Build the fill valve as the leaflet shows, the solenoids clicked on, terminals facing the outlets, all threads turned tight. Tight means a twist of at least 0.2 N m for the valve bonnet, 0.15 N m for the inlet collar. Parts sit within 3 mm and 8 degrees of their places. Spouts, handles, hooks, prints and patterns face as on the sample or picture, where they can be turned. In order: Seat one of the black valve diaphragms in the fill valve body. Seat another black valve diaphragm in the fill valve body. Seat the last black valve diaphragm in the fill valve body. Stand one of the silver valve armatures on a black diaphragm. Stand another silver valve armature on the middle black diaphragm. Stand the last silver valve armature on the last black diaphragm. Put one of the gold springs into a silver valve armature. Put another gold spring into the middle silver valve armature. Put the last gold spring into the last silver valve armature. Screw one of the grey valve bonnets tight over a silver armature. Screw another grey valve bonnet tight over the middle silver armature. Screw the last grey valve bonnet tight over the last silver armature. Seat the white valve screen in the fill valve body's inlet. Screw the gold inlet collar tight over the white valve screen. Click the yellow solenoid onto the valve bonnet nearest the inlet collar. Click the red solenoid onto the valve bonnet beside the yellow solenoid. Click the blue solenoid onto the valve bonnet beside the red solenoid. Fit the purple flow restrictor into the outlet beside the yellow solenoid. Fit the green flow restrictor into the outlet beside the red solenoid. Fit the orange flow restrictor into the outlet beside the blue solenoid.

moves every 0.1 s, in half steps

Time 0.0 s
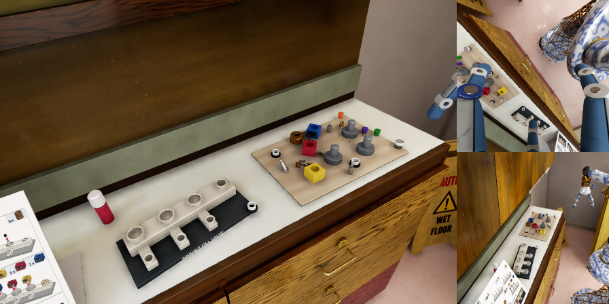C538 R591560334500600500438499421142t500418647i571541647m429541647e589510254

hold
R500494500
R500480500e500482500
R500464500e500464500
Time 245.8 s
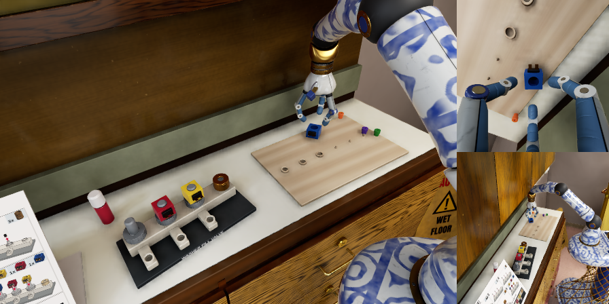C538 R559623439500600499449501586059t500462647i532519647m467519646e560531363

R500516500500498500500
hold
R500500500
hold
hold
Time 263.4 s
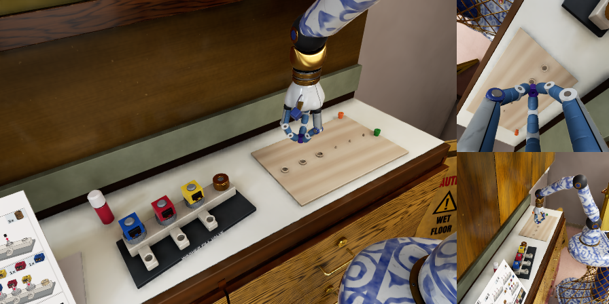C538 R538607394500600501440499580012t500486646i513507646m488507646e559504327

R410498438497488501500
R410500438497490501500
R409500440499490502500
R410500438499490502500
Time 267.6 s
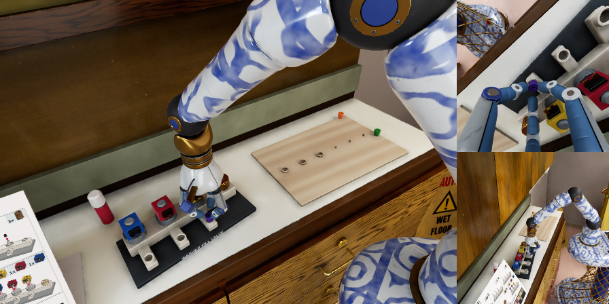C538 R478624353500600500424500566022t500481647i516509647m484510647e533514316

Rt500502501i497498500m501499501
Rt500506500i495497500m504497500
Rm505497500
Rt500506500i495497500m505497500
Rt500506500i495497500m505497500
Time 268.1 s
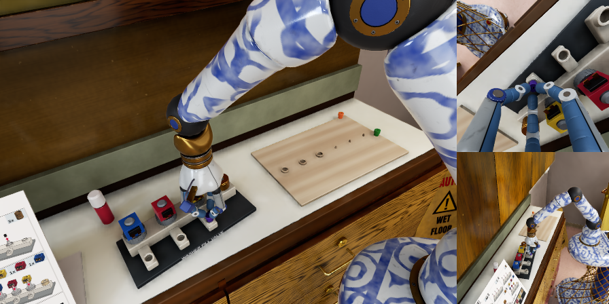C538 R478624353500600500424500566011t500487647i512506647m488507647e533514316

Rt500506500i495497500m505497500
Rt500506499i494497499m505497499
Rt500505499i495497499m505497499
R500500500t500505498i494497497m506497497
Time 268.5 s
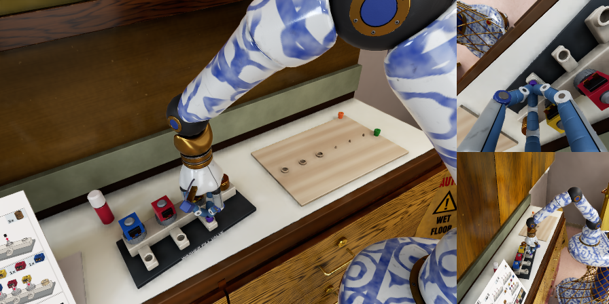C538 R478624353500600500424500566000t500493647i507504648m492504647e533514316

R500504500
R500510500t500505498i494496497
R500514500m505497497
R500516500t500507496i492495495m508495495
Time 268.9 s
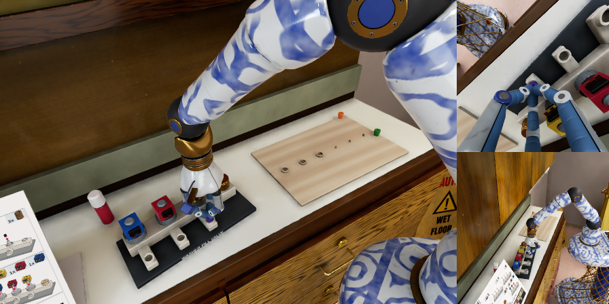C538 R478626353500600500424500565000t500493647i506504647m493504647e533515317

R499520502m508495496
R499522502i492495495
R500520500t500509496i491495495m509495495
R500522500i490495495m510495495
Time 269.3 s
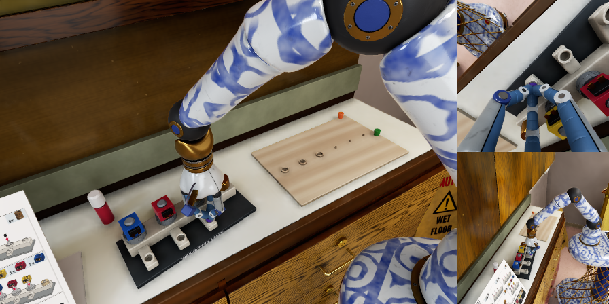C538 R478627353499600500424499565000t500493647i506503646m494503646e532515317

Rt500511495i489494494m511494494
Rt500512494i488493493m512494493
Ri487493492m513493492
R500522500t500513493i486492492m514493492
Rt500513493i486492492m514493492
R500518500t500507495i492495494m508496494
R500512500t500496498i503502499m498502499
R500508500t500489500i510506501m490506501
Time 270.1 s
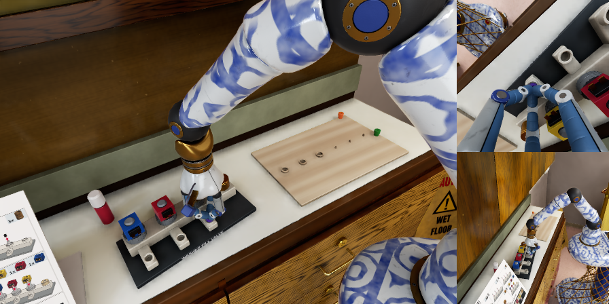C538 R478627353500600500424500565000t500491645i506503644m493503644e532516317

R500502500t500489501i511506502m490507502
R500492500t500491501i510506503
R500484500i508505502m492505502
R502474501t500499500i503502501m497502501
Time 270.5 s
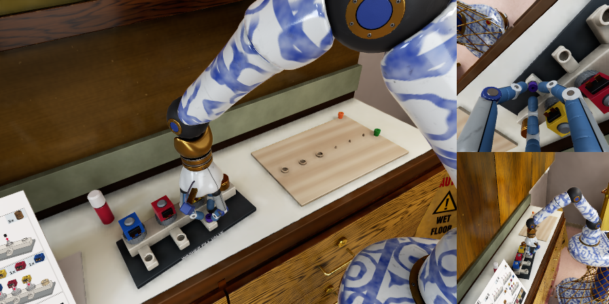C538 R478625353500600500424500566023t500481647i517510647m483510647e533515317

R502468501m499500500
R503452503
R509438505t500497500i502501500m498501500
R536446519
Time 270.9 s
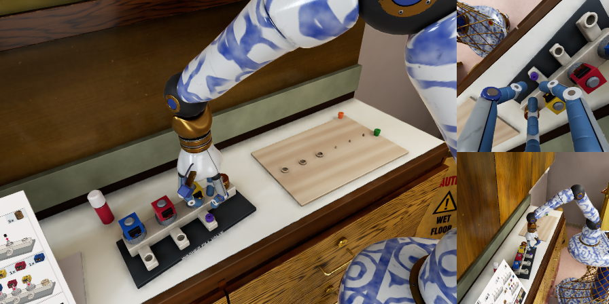C538 R480614354499600500424500565025t500480647i518510647m482510647e537511315

R563462537t500497500
R582478550
R591492556501498498500
R594500557
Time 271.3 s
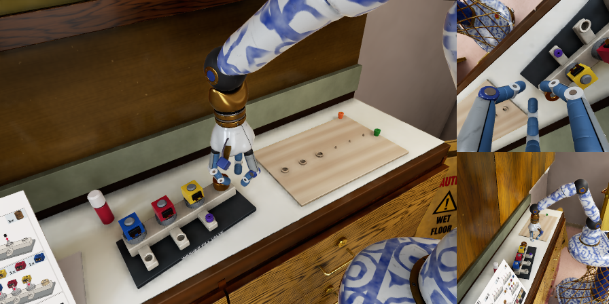C538 R498610365500600500424500565028t500478647i519511647m481511647e548506317

R594504557
R596504558
R594504559500498500500
R594504557
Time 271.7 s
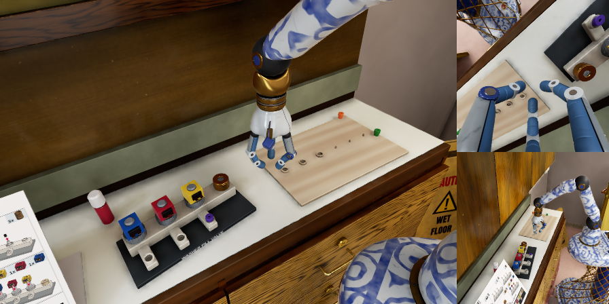C538 R516611376499600500423499564029t500477647i519511647m481511647e556503321

R596504558
R596504558501498498500
R594504557
R594504557
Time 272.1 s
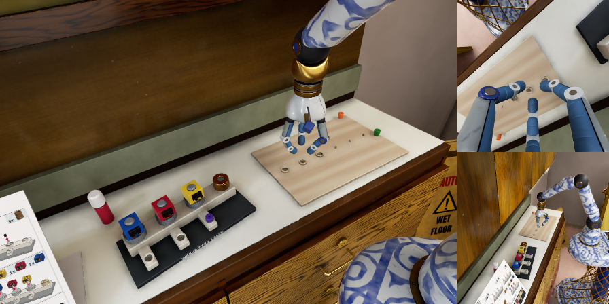C538 R540612390499600500422499563029t500477647i519511647m481511647e561503326

R594504557501498498500
R594504557e509512535
R594504557
R594504557501500498500
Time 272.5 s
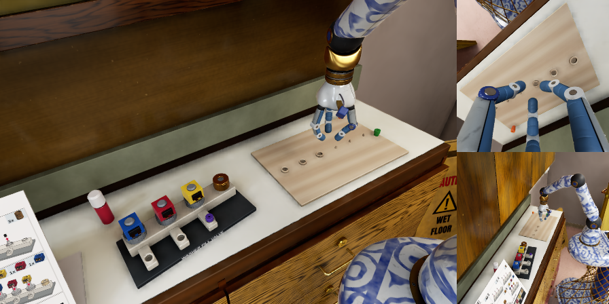C538 R558613401499600499422500562029t500477647i519511647m481511647e564506334

R596504558501498498500
R594504557
R594504557
R592504556
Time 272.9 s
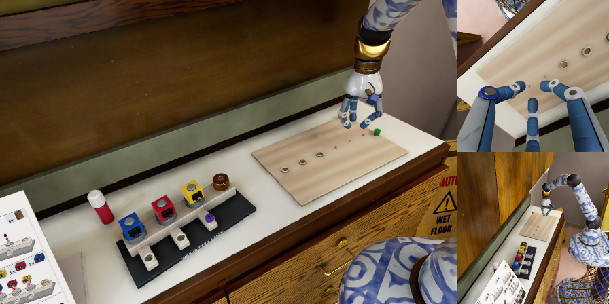C538 R581614416500600499421500562029t500477647i519511647m481511647e570511345

R592506556503498499500
R591514554
R587522552
R573540545500500500500
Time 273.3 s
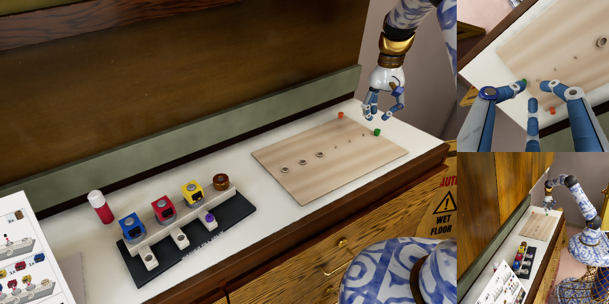C538 R601618428500600499421500561029t500477647i519511647m481511647e578519357

R554552532
R530548517
R510534508
R501518503
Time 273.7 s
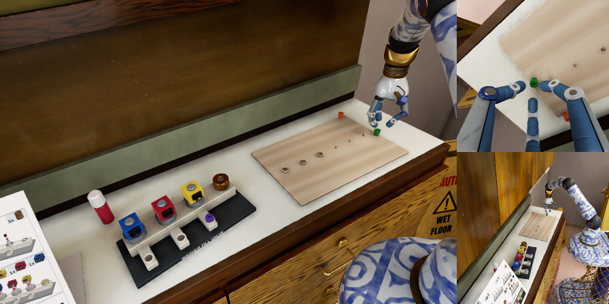C538 R607627431500600499421500561029t500477647i519511647m481511647e582527364

hold
hold
hold
hold
R500506500
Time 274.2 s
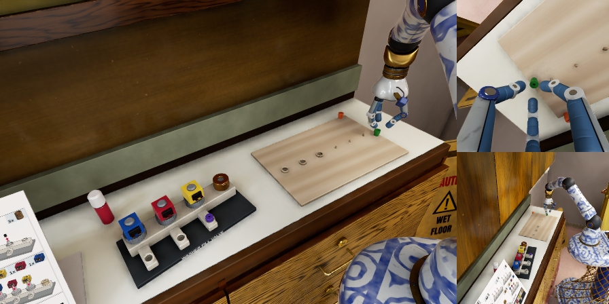C538 R607627431500600499421500561029t500477647i519511647m481511647e582527364

R498514499
R497522501
R497528501
R497524501
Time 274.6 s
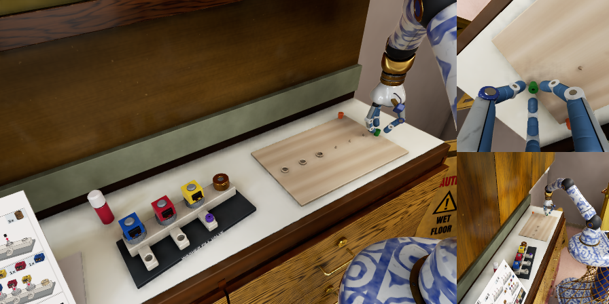C538 R606632431500600499421500561029t500477647i519511647m481511647e582529366

R498516499502500501500t500503500i497498500m503498500
R500508500t500505500i495497500m505497500
R500502500t500505500
Rt500505500i495497500m505497500
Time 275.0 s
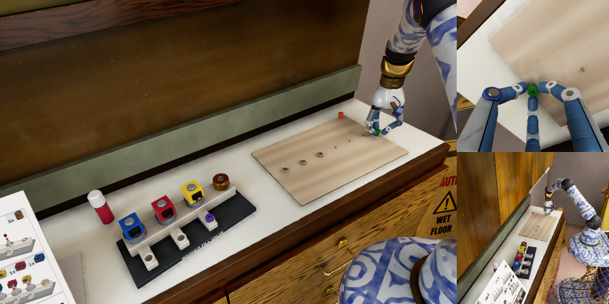C538 R606634432499600500421499561019t500482647i515509647m485509647e582530366

Rt500505500i495497500m505497500
Rt500505500i495497500m505497500
Rt500502499i496498498m503498498
Rt500506497i491495495m508495495
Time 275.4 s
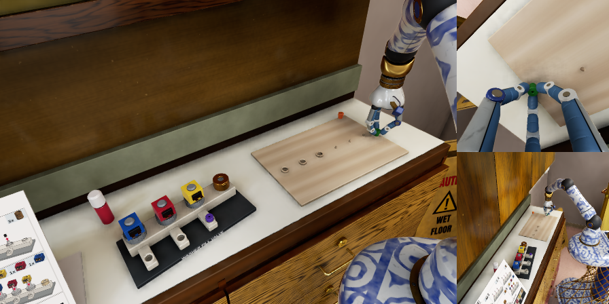C538 R606634432499600500421499561014t500484647i513507648m487507647e582529366

R500488500t500510494i487492491m513493491
R500470500t500511494i486492491m514492491
R501444498m514493492
R499424497m513493493
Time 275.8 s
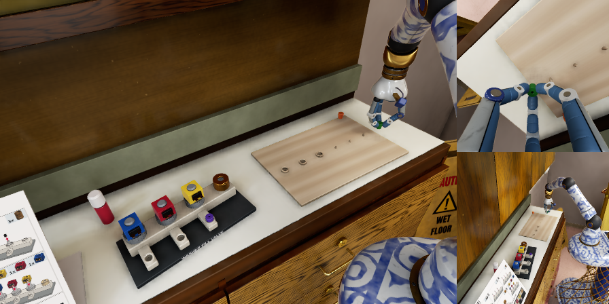C538 R606627432499600500421499561012t500485646i512507646m488506646e582527364

R488414492e485466469
R474420484i487492492
R447450470
R425478454
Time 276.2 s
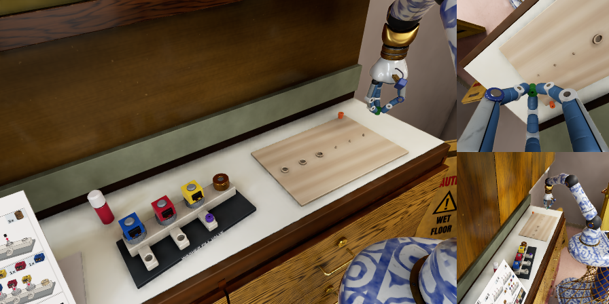C538 R598611426499600501421499561012t500485646i512507646m488507646e578518356

R413484448498502499500
R409480444
R406480441
R406484443499502502500
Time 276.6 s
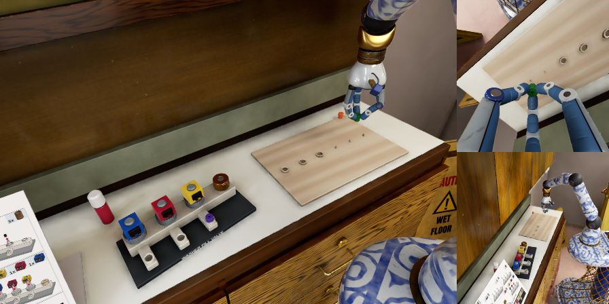C538 R577608414500600501421500562012t500485646i512507646m488507646e571509343

R406492443
R408498444
R408498444
R406500443497502501500
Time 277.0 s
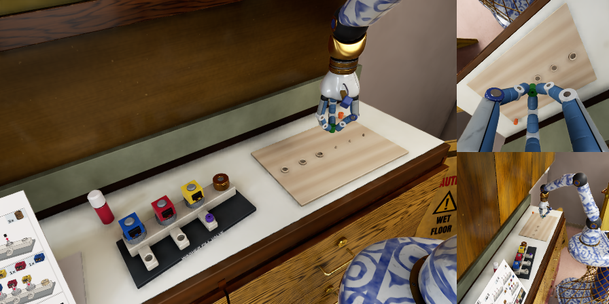C538 R559607403500600501422499562012t500485646i512507646m488507646e566504332

R408500442
R408500444500502500500
R406500443i488491492
R406500443499502502500
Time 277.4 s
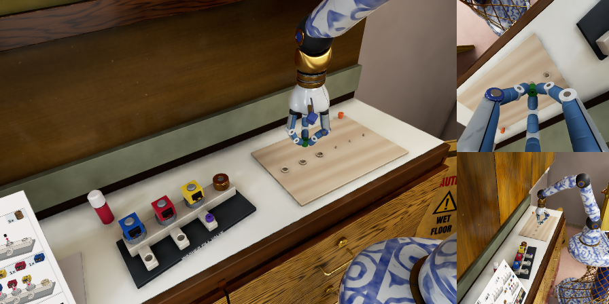C538 R536607388500600501423500564012t500485646i512507646m488507646e563502324

R406500441
R408498442
R406498443
R406500443497502501500
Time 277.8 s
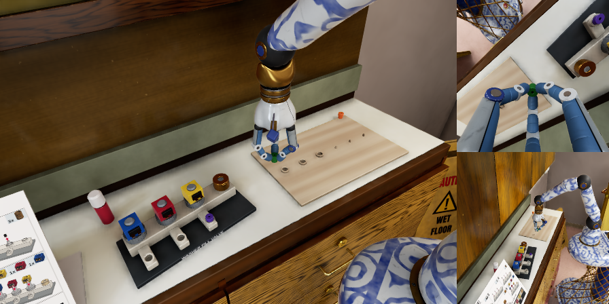C538 R518607377500600501423500564012t500485646i512507646m488507646e558502320

R408500444
R408500444500502500500
R406500441
R408500442499502502500
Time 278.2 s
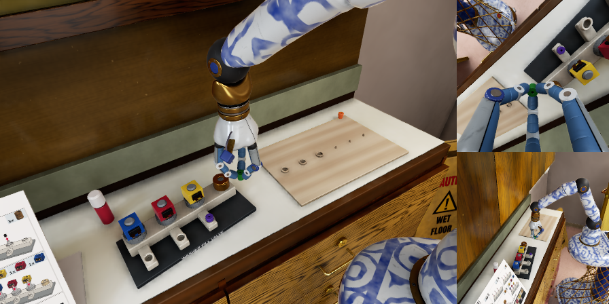C538 R498607364501600500424500565012t500485646i512507646m488507646e550505317

R408500444e455516482
R408500444
R408502444
R411508445
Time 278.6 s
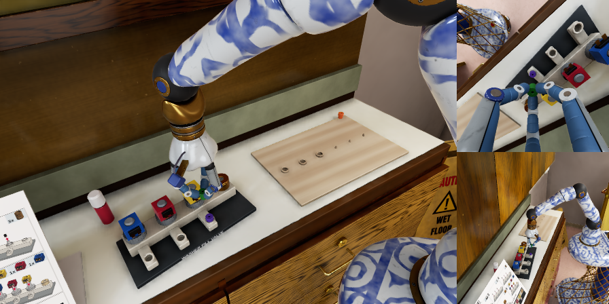C538 R475607350500600500425500566012t500485646i512507646m488507646e540509314

R416518449
R429530455499502502500m512492493
R453546471
R479558486
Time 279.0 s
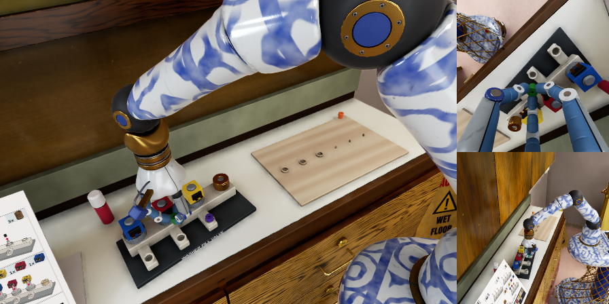C538 R462614342500600500425500567012t500485646i512506646m488506646e529516312

R494550498
R500534500
R502518501
hold
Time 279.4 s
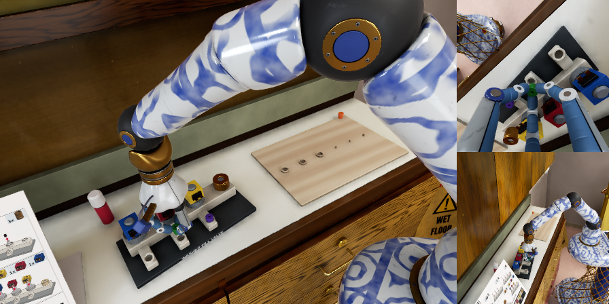C538 R462622342500600500425500567012t500485646i512506646m488506646e526519313

hold
hold
hold
R502508501
R504516501
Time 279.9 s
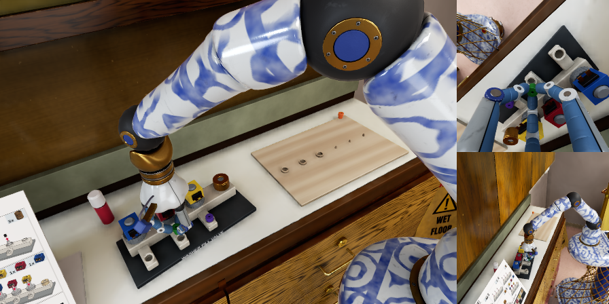C538 R462623342500600500425500567012t500485646i512506646m488506646e526519313

R504520501
R503522499
R501518498
R500514500
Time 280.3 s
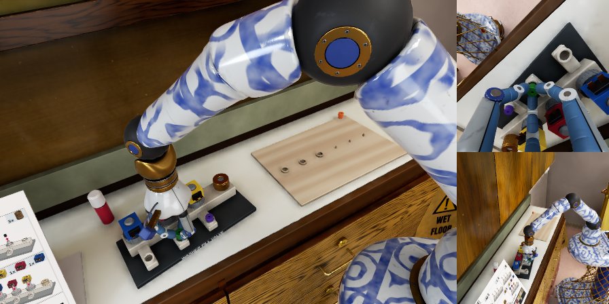C538 R462627342500600500425500567012t500485646i512506646m488506646e525521313

hold
hold
hold
R500506500t500515492i484489490m516491490
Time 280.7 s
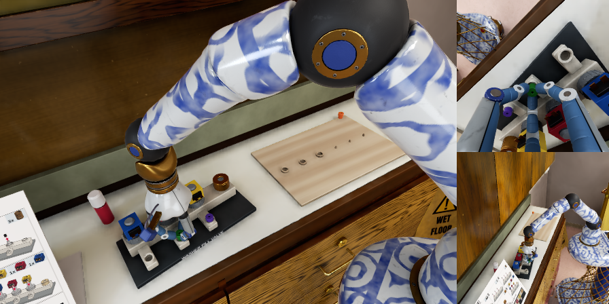C538 R462628342500600500425500567012t500485646i512506646m488506646e524521314

R500510500
Rt500505498i494496497m506497497
R501504498501498498500t500499500i501500500m499500500
Rt500498500i501501500m498501500
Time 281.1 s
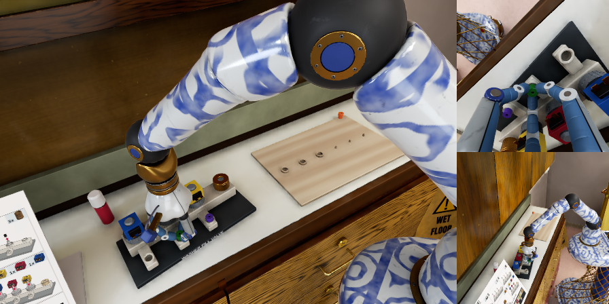C538 R462629342500600500425500566014t500485646i513507646m488507646e524522314

R500502500t500498500i502501500m498501500
R500494500t500497500i502501500m498501500
R502482501
R503476499500502500500t500499500i502501500m498501500
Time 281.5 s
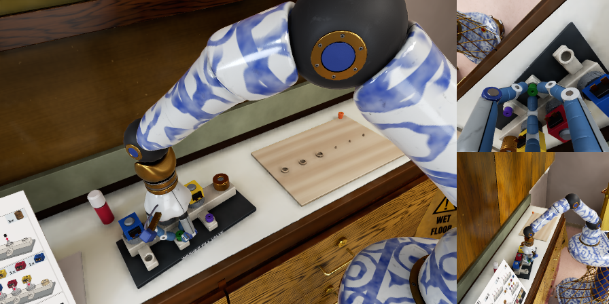C538 R462628342500600500425500566018t500482646i515508646m485508646e524521313

R501478498
R500488500i501501500m499501500
R499496502
hold
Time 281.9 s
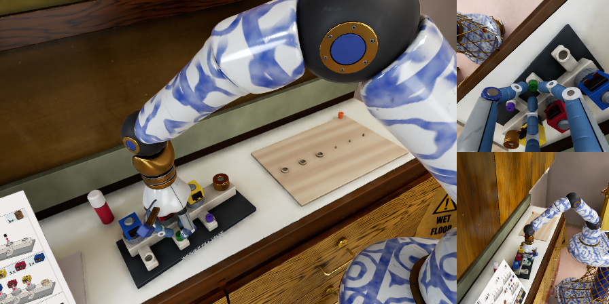C538 R462624342500600500425500567021t500481646i516509647m484509646e525520313

Rt500502500i498499500m502499500
Rt500504500i496498500m504498500
Rt500504500i496498500
Rt500504500i496498500m504498500
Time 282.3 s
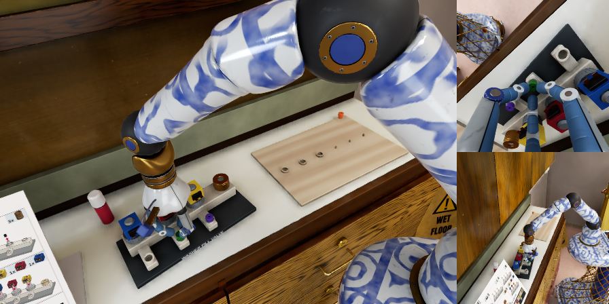C538 R462624342500600500425500567015t500485646i514508647m487508646e525520313

Rt500504500i496498500m504498500
Rt500504500i496498500m504498500
Rt500504500i495497500m504498500
Rt500504500i495497500m504498500
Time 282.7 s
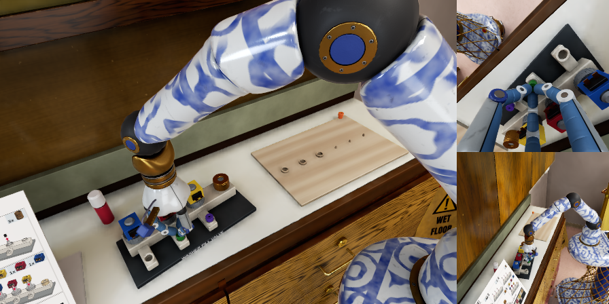C538 R462624342500600500425500567005t500489646i509505647m491505646e525520313

Rt500504500i495497500m504498500
Rt500504500i496497499m504498500
Ri498499499m503498500
R500504500t500504498i493496496m505497497
R500510500t500504498m506497497
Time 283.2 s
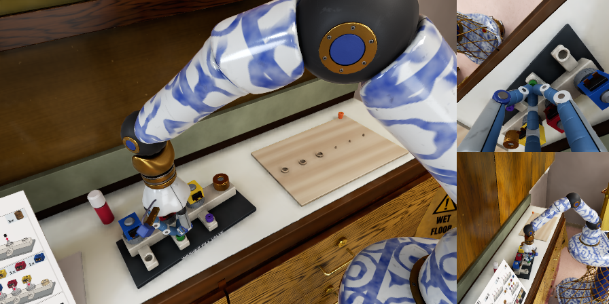C538 R462625342500600500425500567000t500492647i507504647m493504648e525520313

R500512500t500504498
R500512500
R503518499t500509495i487493493m512493493
R503518499t500521487i474485479m525485480
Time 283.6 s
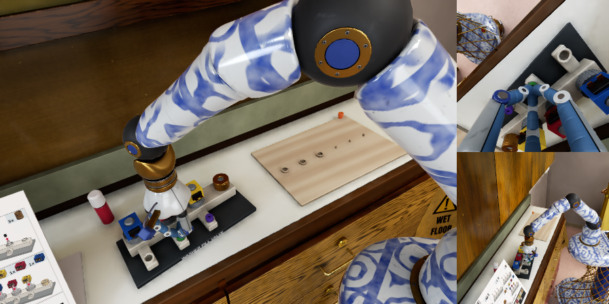C538 R462627342500600500425500567000t500492647i506503647m493504647e525521313

R503520499t500530477i463479463m536480464
R501522498t500530477i463479462m536480463
R501522498
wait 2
R500516500t500526481i467481468m532482469
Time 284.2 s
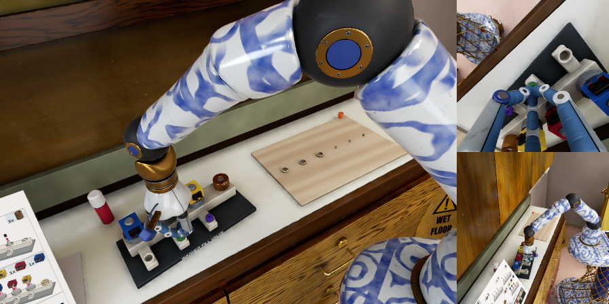C538 R462627342500600500425500567000t500495645i504503646m495503646e524521313

R500512500t500511491i483490485m517491485
R500508500t500493499i504502498m497502498
R500502500t500487501i512507501m489507501
R501494498
